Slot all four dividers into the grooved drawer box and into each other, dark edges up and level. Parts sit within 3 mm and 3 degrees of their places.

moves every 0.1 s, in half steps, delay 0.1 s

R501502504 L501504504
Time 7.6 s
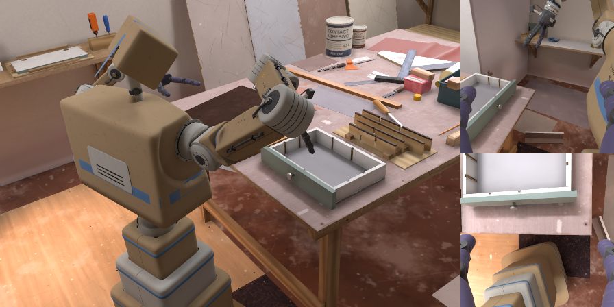C531 R537668552519590539550525417126t500426646i500574647e524608473 L447653619577509437438488422126t500575646i500426647e346677665

B500500498
B501500494
R501502506 B503500489
L503502505 B505499482
B506499476
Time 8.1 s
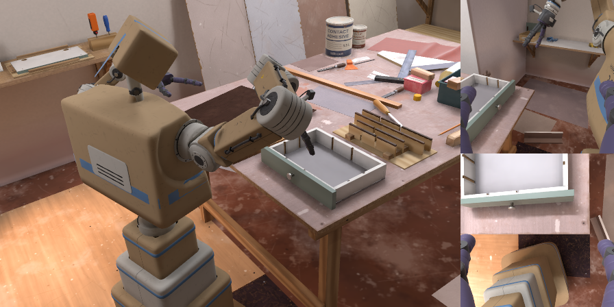C531 R538668550521590539547526416126t500426646i500574647e523608471 L450653619575509435436489424126t500575646i500426647e350677668

B507499470
B508499464
B510499458
B512499453
B513499448
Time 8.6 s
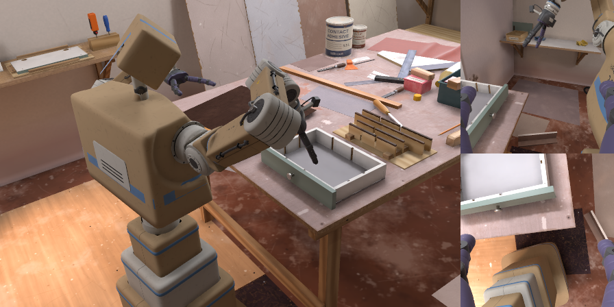C531 R540668537526590536536526410126t500426646i500574647e514608462 L462653618566509425426489434126t500575646i500426647e370677680

B514498442
B515498437
B516498435
B516499431
B517499427
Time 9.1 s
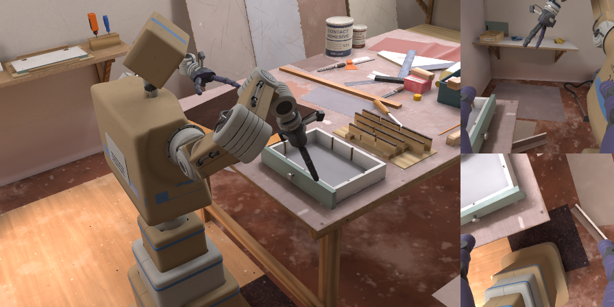C531 R540668517533590529514525404126t500426646i500574647e498608448 L482653613547509412413488452126t500575646i500426647e406677693

B519498422
B519497421
B520497417
B520498416
B521498413
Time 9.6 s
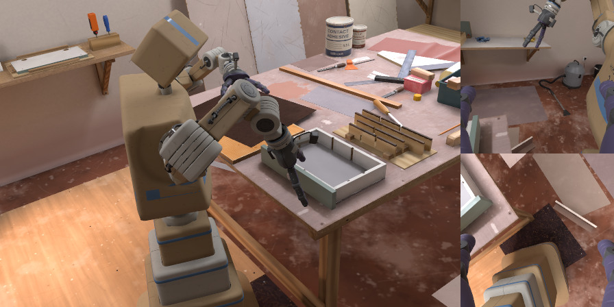C531 R532668489540590518485526404126t500426646i500574647e471609436 L505653598519509402403489480126t500575646i500426647e457677698

B521497413
B522497412
B522497412
B521497412
B521497411
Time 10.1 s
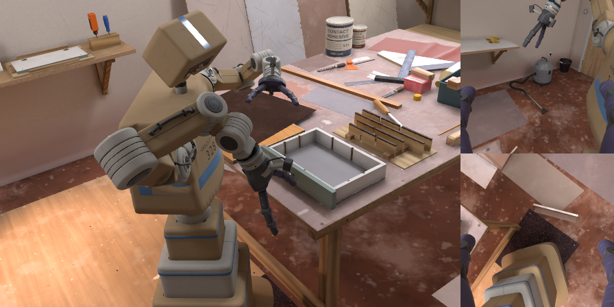C531 R517668464543590505456525414126t500426646i500574647e441609432 L526653576487509401401488511126t500575646i500426647e509677686

B523498410
B522498411
B520497415
B520497416
B519497419
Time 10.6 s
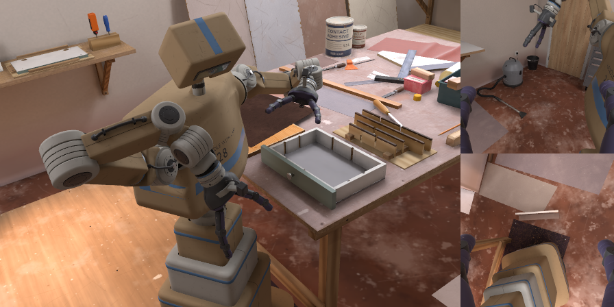C531 R493668446543590491431526432126t500426646i500574647e410610439 L537653549457509410410488542126t500575646i500426647e556676660

B518497424
B518497426
B517498429
B517498432
B516498436
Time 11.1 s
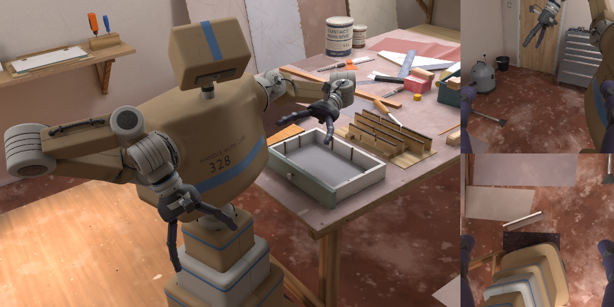C531 R470668436539590480416526452126t500426646i500574647e388610452 L539653525435509425424488564126t500575646i500426647e586676626

B514498442
B512499447
B511499452
B511499456
B509499463
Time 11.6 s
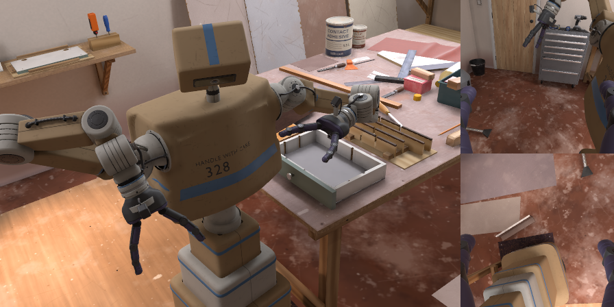C531 R452668434534590473408526469126t500426646i500574647e374610464 L537653507422509438437488577126t500575646i500426647e602676598

B508499468
B506500474
B505500481
B503500487
B502500493
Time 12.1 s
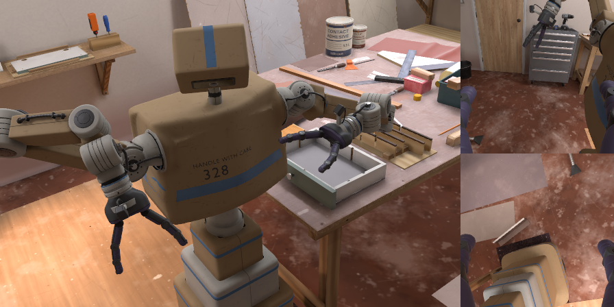C531 R444668433532590470406526477126t500426646i500574647e369610471 L535653499417509445445488582126t500575646i500426647e608676584

hold
hold
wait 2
L502506502504500501500
L510514500514498507500
L524526497528496514500
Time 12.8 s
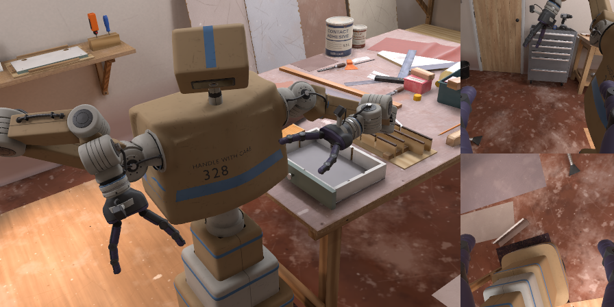C531 R444668433532590470406526477126t500426646i500574647e369610471 L535654499417510446445486582126t500575646i500426647e608676584

L536538494542494522500
L550554495558492530500
L561568499570490538500
L573582506584486545500
L582594517596482553500e497480542
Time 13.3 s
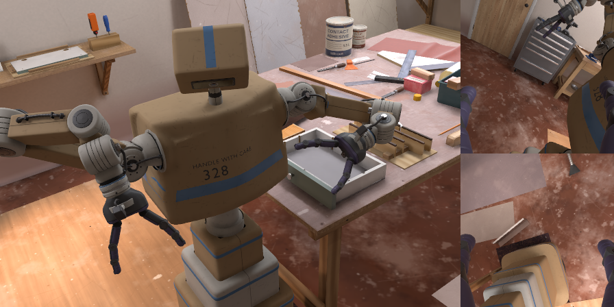C531 R444668433532590470406526477126t500426646i500574647e369610471 L548666498417514446451436559126t500575646i500426647e607676592

L591604533608478562500e496472548
L599612550616474569500e494470546
L603614569623468573500e493466544
L608612591628464580500e496458540
L613604612632458586500e496450536
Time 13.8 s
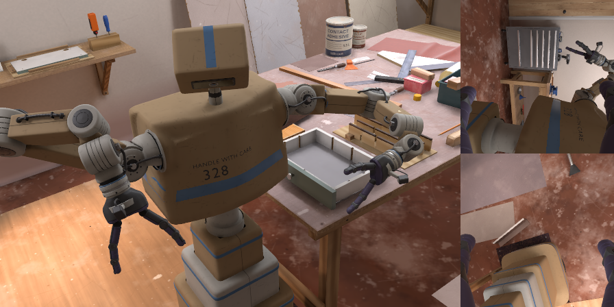C531 R444668433532590470406526477126t500426646i500574647e369610471 L576697512420520444512413452126t500575646i500426647e606667604

L615596632632450590500e497446531
L616594655632440588500e494446528
L613598678621436576500e498452517
L604602704611436556500
L596590731602438537500
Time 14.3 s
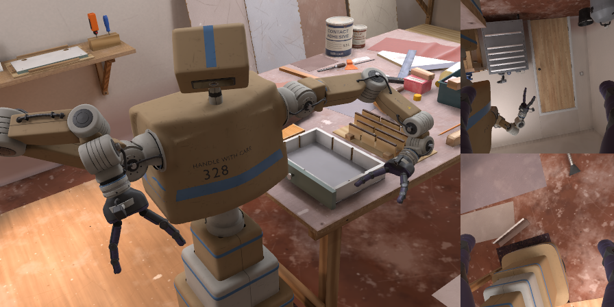C531 R444668433532590470406526477126t500426646i500574647e369610471 L604720548433532433573514433126t500575646i500426647e605656610

L581560748597444522500
L570526761594454508500
L563500769599466493500
Re502496502 L571492765610476480500e500468500
L574492717607480472500e500462498
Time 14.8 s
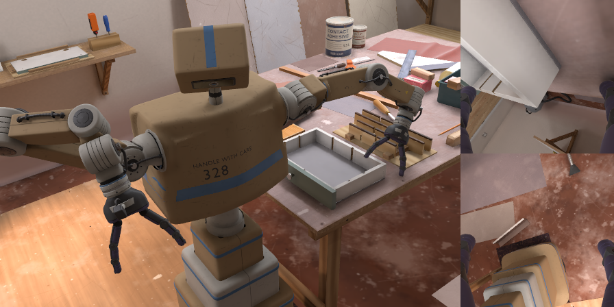C531 R444668433532590470406526477126t500426646i500574647e369610471 L627730622458584465587548511126t500571647i500426647e604650611

L574494660591478468500e500462498
L566492625576478465500e501464494
L563482607564478465500t500502499e499468496
L557474590554480466500t500503499
L550468577546482467500
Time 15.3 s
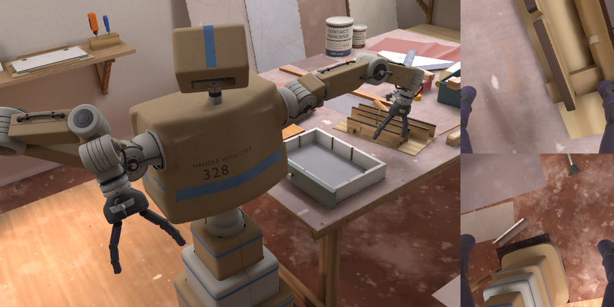C531 R444668433532590470406525477126t500426646i500574647e369610471 L645727656486597519588503547126t500573647i500426647e604643610

L541468565537486471500t500504499
L532472552530490477500t500501499
L522478536521492483500t500499500
L513486522514496489500
L505492511507498494500
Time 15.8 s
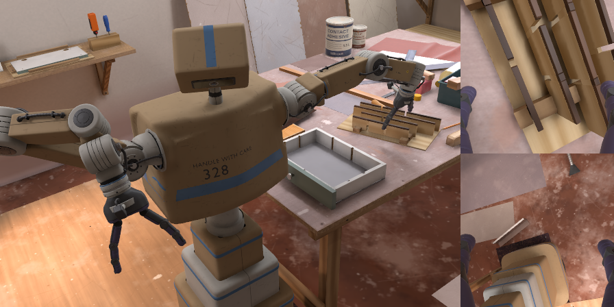C531 R444668433532590470406525477126t500426646i500574647e369610471 L653720668500592540582477553126t500575646i500426647e604641611

hold
hold
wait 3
L498502498
hold
hold
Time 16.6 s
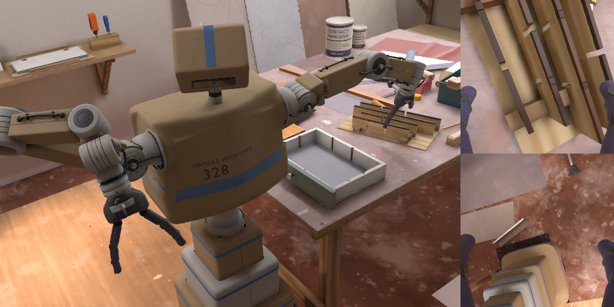C531 R444668433532590470406525477126t500426646i500574647e369610471 L653719669501591542581475553126t500575646i500426647e604640611

hold
L497498497499494496500t500488500i500512500
L496494493497490495500t500487500
L498492490495488495500t500489500i500511500
L498494490495488495500t500493500i500510500
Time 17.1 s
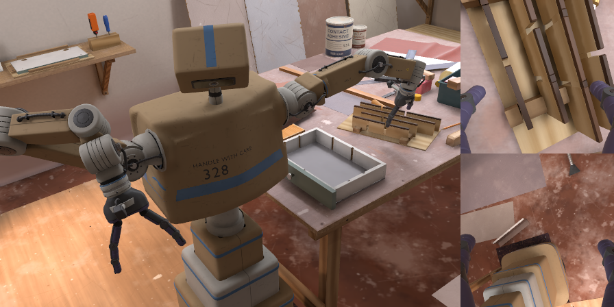C531 R444668433532590470406525477126t500426646i500574647e369610471 L653718667501592540576473559105t500561646i500439647e603639611

L498496490497488495500t500495500i500511500
L498496490497488495500t500495500i500511500
L496496493495488495500t500494500i500511500e500488498
L498498492495488495500t500493500i500511500
L498500492497490495500t500492500i500511500
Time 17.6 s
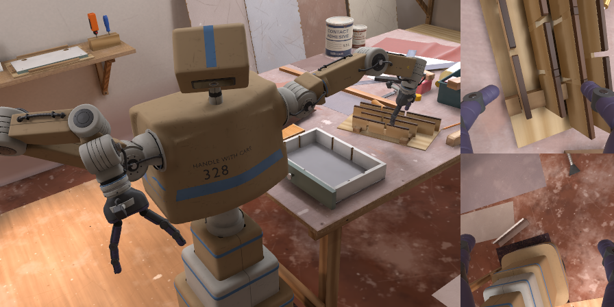C531 R444668433532590470406525477126t500426646i500574647e369610471 L653717665501593537569472567081t500552646i500455647e603637611

L498502492497490497500t500492500i500511500
L497502495497492497500t500492500i500512500
L497502495497492497500t500492500i500512500
L499502494497492497500t500493500i500513500
L499504494497494497500t500489500i500513500
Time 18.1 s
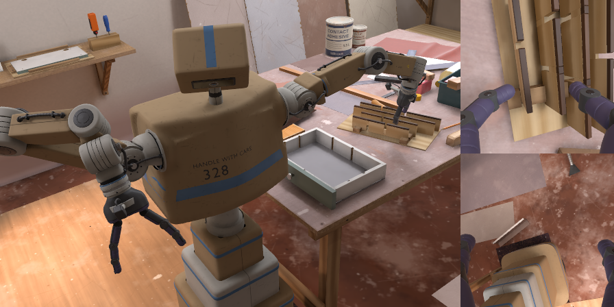C531 R444668433532590470406525477126t500426646i500574647e369610471 L653717663502594535563472573051t500540646i500472647e603637611

L497504497497494497500t500488500i500506500
L497502497t500488500i500505500
L498502498498496498500t500488500
L498502498t500492497i500514495
L498502498500498498500t500495500i500501500
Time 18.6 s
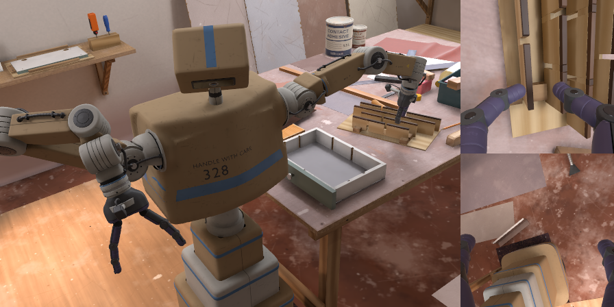C531 R444668433532590470406525477126t500426646i500574647e369610471 L653718662502594533559472576022t500522646i500483646e603637611

Li500498500
Lt500499501
hold
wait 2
L496510501
L494520501498498502500
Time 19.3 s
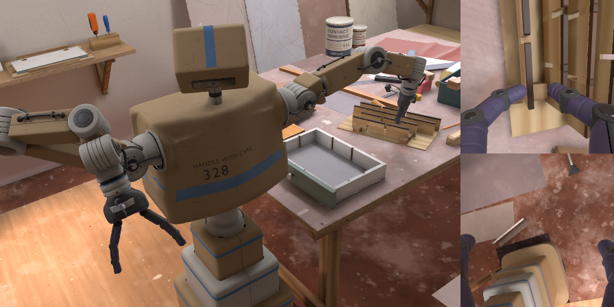C531 R444668433532590470406525477126t500426646i500574647e369610471 L653718662502594533559472576022t500519646i500481646e602637612

L494534499
L492544502
L494546501
L495538503
L497526503
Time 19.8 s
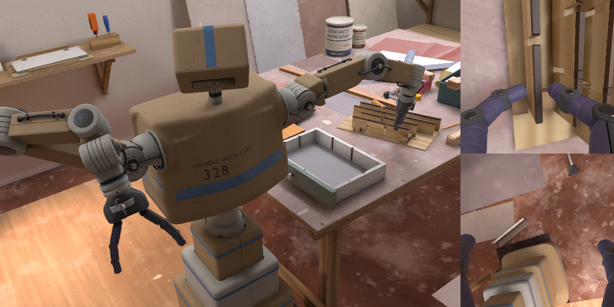C531 R444668433532590470406525477126t500426646i500574647e369610471 L652728662501594533558473576022t500519646i500481646e603644612

L496516501
L498506500
hold
hold
Lt500495500i500504500
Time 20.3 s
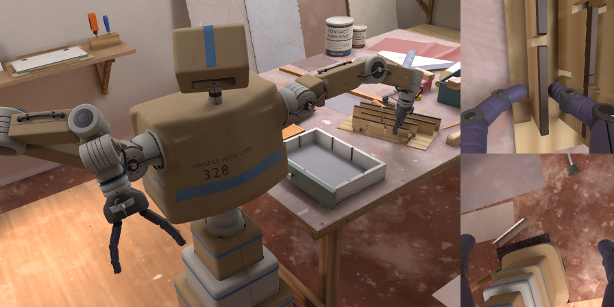C531 R444668433532590470406525477126t500426646i500574647e369610471 L652731662501594533558473576022t500519646i500481646e603646612

hold
Lt500495500i500504500
Lt500495500i500504500
Lt500495500i500504500
Lt500495500i500504500
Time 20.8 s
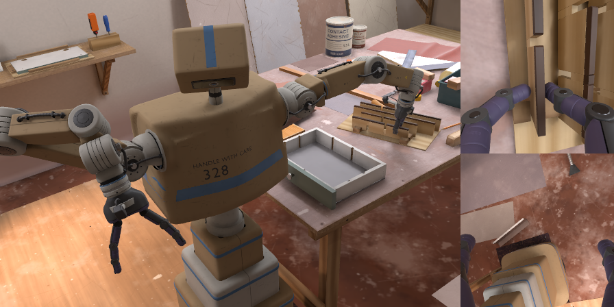C531 R444668433532590470406525477126t500426646i500574647e369610471 L652731662501594533558473576008t500511646i500487646e603646612

Lt500495500i500504500
Lt500494498i500508497
Lt500483491i500526486
Lt500473482i500540472
Lt500471479i500543467
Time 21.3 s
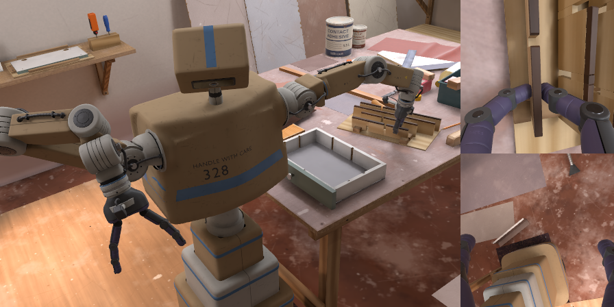C531 R444668433532590470406525477126t500426646i500574647e369610471 L652731662501595533558473576002t500507645i500489646e603646612

L498500498t500471480i500543468
L495500497500502500500t500472481
L494500493
L491502488500504500500
L488502484500506500500
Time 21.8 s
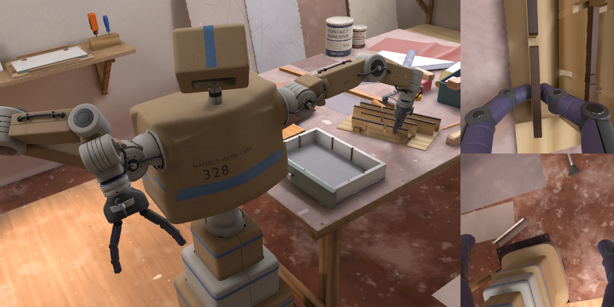C531 R444668434532590470406525477126t500426646i500574647e369610471 L651731661501594533560473575001t500507645i500489645e603643613

L486500481500506500500
L483500477500506500500
L481500478500508500500
L480502476500508500500
L480502476500508500500
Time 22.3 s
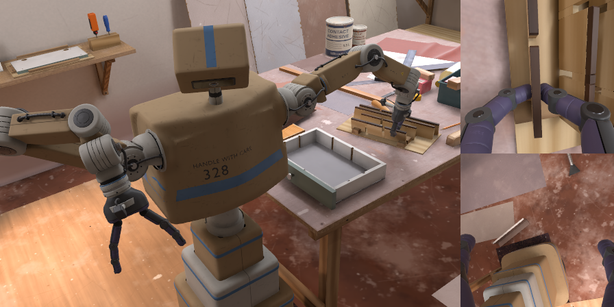C531 R444668433531590470406525477126t500426646i500574647e369610471 L647731655504594533565472571001t500507645i500489645e600635615

L481500478498508500500
L481500480498508500500
L484500485
L487500488500504500500
hold
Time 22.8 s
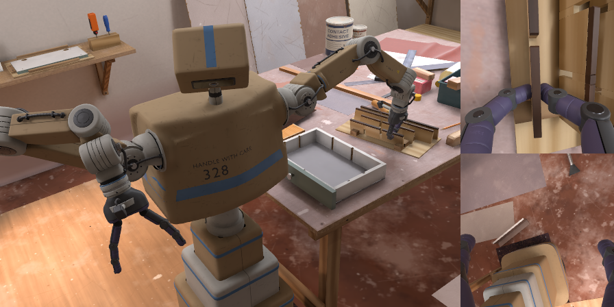C531 R444668433531590470406525477126t500426646i500574647e369610471 L644731651505594532569473567001t500507645i500489645e598630616

hold
hold
L495500497
L492502493500502498500
L490500490500504498500
L484500485500504500500
